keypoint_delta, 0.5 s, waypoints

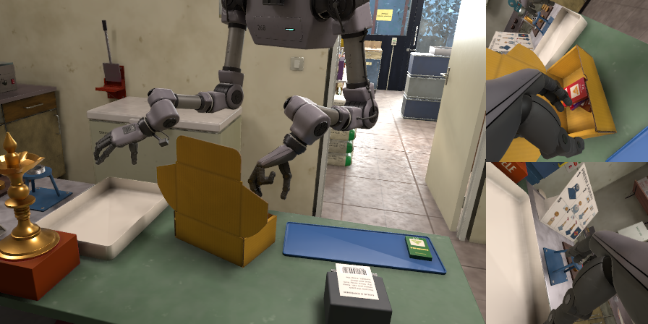R -396 460 1214, -42 87 25, -82 -24 -52, 96, tips 15 -12 123, 26 105 124, 5 106 125, -16 106 122, -40 102 103. L 89 457 984, 0 96 -28, 97 -7 -25, 51, tips 15 -14 124, 24 -80 125, 5 -80 126, -11 -40 65, -27 -37 60. Base. Camera 607, 1 35 94, 100 -3 0

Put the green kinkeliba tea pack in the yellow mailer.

R500500500501500500501500500 L686539500516482472502475430t500501500i500500500m500500499r500500500l500500499 B500500500
